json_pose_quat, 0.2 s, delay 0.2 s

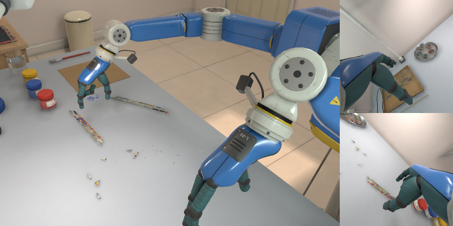R 529 -641 110, 0 -1 -100, 100 -2 0, 50, tips 15 2 124, 15 91 125, 7 43 74. L 611 -24 279, 0 0 -100, -100 0 0, 96, tips 15 12 123, 21 -106 124, 4 -106 125. Camera 878 190 692, -50 -64 -59, -79 61 1
{"right": {"position": [0.529, -0.641, 0.110], "rotation": [0.005, 0.713, 0.701, -0.002], "gripper": 0.050, "thumb": [0.015, 0.002, 0.124], "index": [0.015, 0.091, 0.125], "middle": [0.007, 0.043, 0.074]}, "left": {"position": [0.611, -0.024, 0.279], "rotation": [0.001, 0.707, -0.707, -0.002], "gripper": 0.096, "thumb": [0.015, 0.012, 0.123], "index": [0.021, -0.106, 0.124], "middle": [0.004, -0.106, 0.125]}}

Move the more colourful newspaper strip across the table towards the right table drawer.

{"right": {"position": [0.490, -0.606, 0.123], "rotation": [0.002, 0.712, 0.702, -0.001], "gripper": 0.051, "thumb": [0.015, 0.002, 0.125], "index": [0.015, 0.092, 0.125], "middle": [0.007, 0.044, 0.073]}, "left": {"position": [0.611, -0.023, 0.279], "rotation": [0.000, 0.707, -0.707, -0.001]}}
